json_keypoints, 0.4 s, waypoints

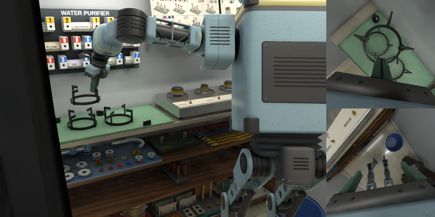R 309 -97 1054, 1 0 -100, 0 -100 0, 110. L 183 763 964, 15 30 -94, 90 -43 1, 3. Base. Camera -1009 421 1287, 95 2 -33, 2 -100 1
{"right": {"points": [308.8, -96.5, 1173.7, 309.5, -31.7, 1053.6, 309.4, -161.7, 1053.8]}, "left": {"points": [165.0, 726.9, 1076.7, 193.6, 757.5, 963.7, 172.5, 767.7, 963.5]}, "base": [0.0, 0.0, 0.000]}

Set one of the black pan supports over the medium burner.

{"right": {"points": [309.2, -97.4, 1173.1, 309.8, -32.5, 1053.1, 309.7, -162.5, 1053.2]}, "left": {"points": [221.2, 627.9, 1100.2, 248.2, 660.2, 987.4, 230.1, 668.6, 987.2]}}
